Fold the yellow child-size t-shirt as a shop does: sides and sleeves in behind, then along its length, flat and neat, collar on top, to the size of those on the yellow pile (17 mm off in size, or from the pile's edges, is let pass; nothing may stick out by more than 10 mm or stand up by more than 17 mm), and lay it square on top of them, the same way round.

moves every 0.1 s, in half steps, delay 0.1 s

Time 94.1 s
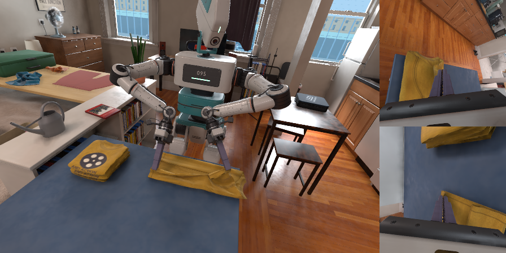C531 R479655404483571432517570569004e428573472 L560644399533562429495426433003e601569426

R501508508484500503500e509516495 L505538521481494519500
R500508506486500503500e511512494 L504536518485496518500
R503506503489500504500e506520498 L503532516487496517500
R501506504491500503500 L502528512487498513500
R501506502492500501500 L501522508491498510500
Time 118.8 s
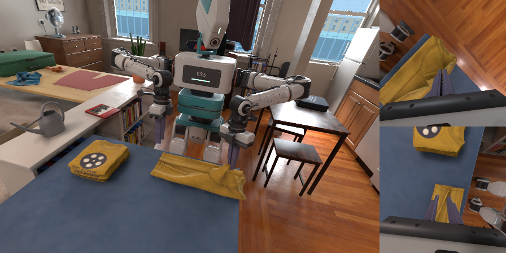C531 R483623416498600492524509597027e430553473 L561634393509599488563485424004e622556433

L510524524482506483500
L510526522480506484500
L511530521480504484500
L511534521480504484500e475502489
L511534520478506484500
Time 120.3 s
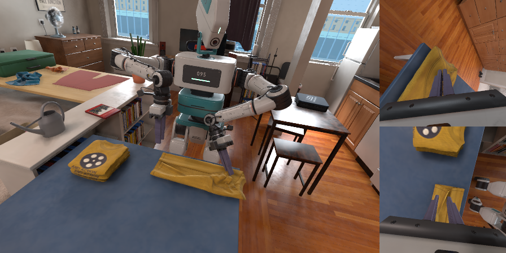C531 R483623416498600492524509597027e430553473 L566656404539572442540430440004e600567426

hold
L500502500
hold
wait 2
L499498503497500499500
L497496505
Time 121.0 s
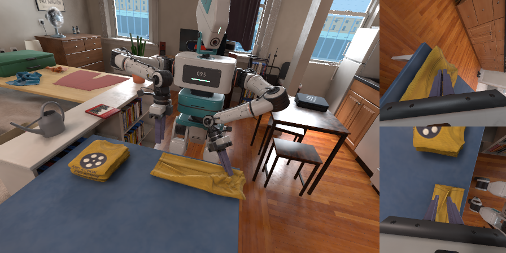C531 R483623416498600492524509597027e430553473 L566657405539571442540430441004e599567425

L494494508497500497500e480494498
L491494511495500497500e474498498
L488494515495500497500
L489496516497500497500
L488500515497500497500
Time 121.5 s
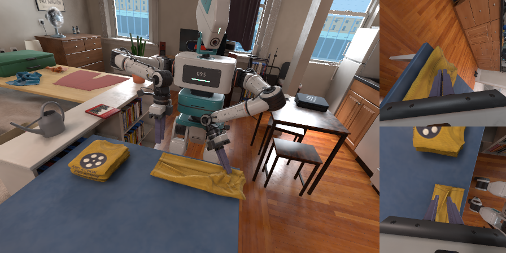C531 R483623416498600492524509597027e430553473 L564655408541568439538427444004e594568425

L488502515495500497500
L490504514495500497500
L490506514497500497500
L493506511
L494502506499500498500
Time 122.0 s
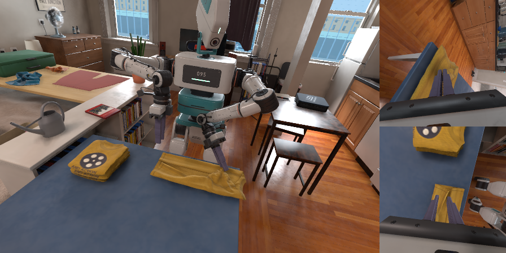C531 R483623416498600492524509597027e430553473 L561656412542565437536424446004e588571425

hold
L500502500
hold
hold
hold
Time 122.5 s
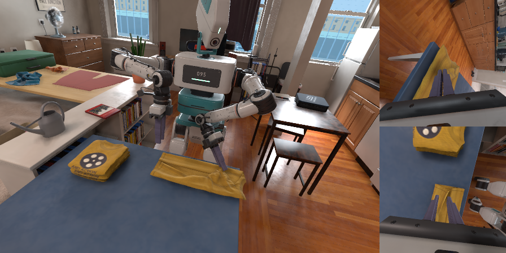C531 R483623416498600492524509597027e430553473 L561657412543565437536424446004e587572425

L500498500500500500522
hold
hold
hold
hold
hold
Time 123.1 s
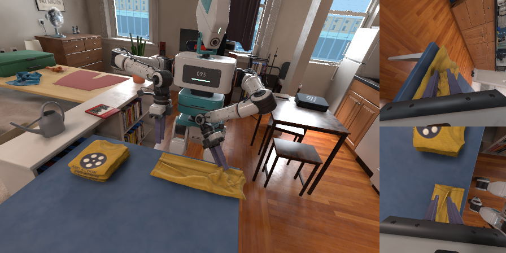C531 R483623416498600492524509597027e430553473 L561656412543565437536424446026e587571425

L500498500
hold
L501496497
L501496497
L502496499
hold
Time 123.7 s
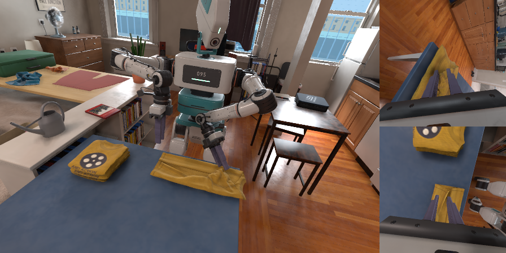C531 R483623416498600492524509597027e430553473 L561655412543565437536424446026e588571425

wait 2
R500500500500500500493 L498500501
R500502500 L496500506
R499504498 L493498511
R501506497 L490498514501500502500
R501508497502500499493 L487496517503500503500
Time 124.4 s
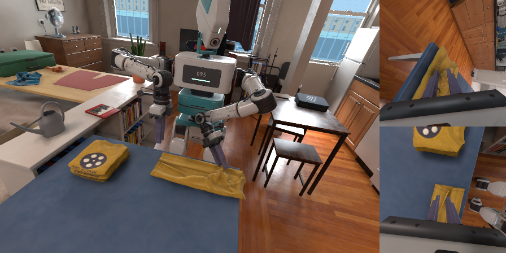C531 R483623416498600492524509597020e430553473 L560655413543565437536424446026e587571425

R501512497 L486494522
R503514495502500499495 L485492524503500501500
R503514495e503504497 L483490525505500503500e482482502
R503514495502500499497e506506494 L487486517506500504500e484468503
R503516495 L491482511506500504500e498464501
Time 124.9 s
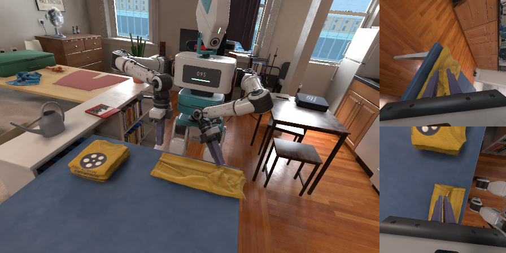C531 R484627415498600493524507597000e432555471 L556653419541568439538427444026e583568425

R502516493 L497476505513500508500
R500516494502500499500 L500470500522500514500
R503516495 L504462499524500515500
R503516495502500499500 L503456497524500515500
R502516493 L501458496525500517500
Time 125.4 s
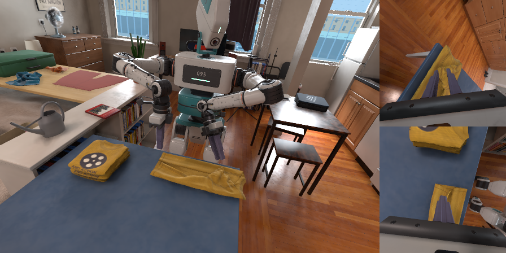C531 R484631413499600495524505597000e433558470 L556644420533581451545441433026e599558426

R502516493502500499500 L503466495525500517500
R503516495 L504478492522500516500
R503516495502500499500 L504486488520500515500
R503516495 L508494478520500515500e556514517
R503516495502500499500 L511498469519498513500e554520516
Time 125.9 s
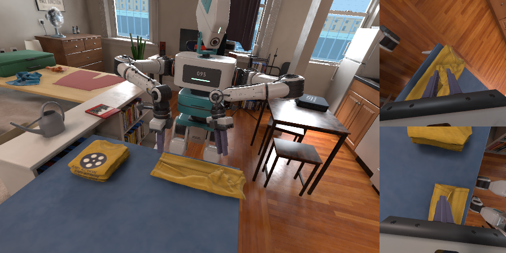C531 R485636411499600497524503597000e435561468 L557637418519594470552465422026e618556431

R502516493 L512498460519498513500e543516515
R502516493502500499500 L511496452519500513500e534510514
R503514495 L515498444519500513500e525510511
R503514495502500499500 L516500440516500511500
R501514496 L515500444514500510500
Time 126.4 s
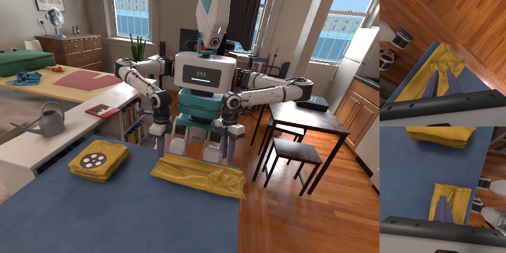C531 R485640410500600499524501597000e437563467 L560637405508599489556487418026e626560434

R501512497 L513500451511502509500
R501508497 L511498458509500508500
R501506497502500499500 L509500465506500506500
R501504497 L505500477503500503500
L502500487503500501500
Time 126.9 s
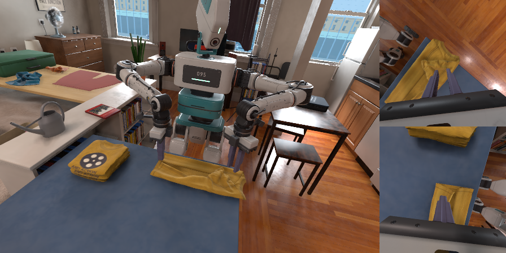C531 R486642409500600500524500597000e438565466 L563637393500600499556499417026e626562434

R500502500
hold
hold
hold
R500502500 L501506497500500500493
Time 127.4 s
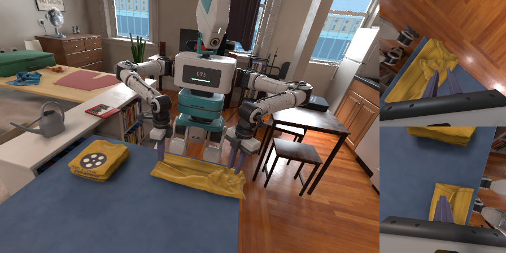C531 R486643409500600500524500597000e438565466 L563637392500600500556500417026e626563433

R500506500 L503512495
R500512500 L504522492
R502516499 L504530488
R504518499 L506532487500500500493
R502518499 L504532488
